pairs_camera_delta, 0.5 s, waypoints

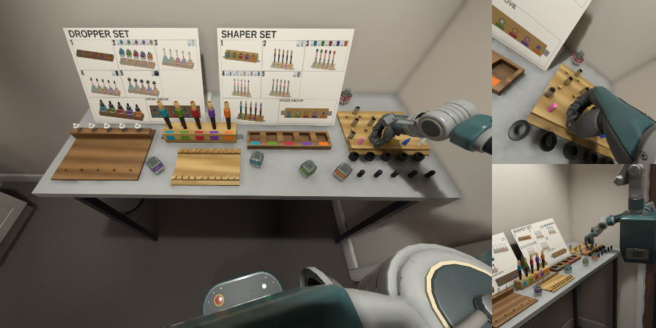R 433 -76 645, 0 55 84, 11 -83 55, 5, tips 15 37 125, 24 56 126, 6 57 126, -10 40 66, -22 39 60. Base. Camera 533, 0 -55 -83

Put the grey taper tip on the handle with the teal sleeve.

position x=-1 y=-8 z=-12 grip=-5 thumb thumb_x=+1 thumb_y=+9 thumb_z=-3 index index_x=-1 index_y=-4 index_z=-2 middle middle_x=+0 middle_y=-3 middle_z=-2 ring ring_x=+0 ring_y=+0 ring_z=-5 little little_x=+1 little_y=+0 little_z=-4 | base forward=+0 left=+0 turn_left=+0.0
